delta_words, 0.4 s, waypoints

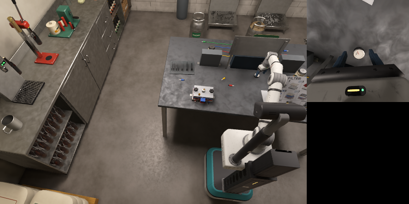R 915 1422 1157, 0 100 0, -94 0 -34, 68. Base. Camera 1493, -5 85 53, 100 6 0

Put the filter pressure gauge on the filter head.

R left 9 down 33 away 20 tipaway 0 B500500500
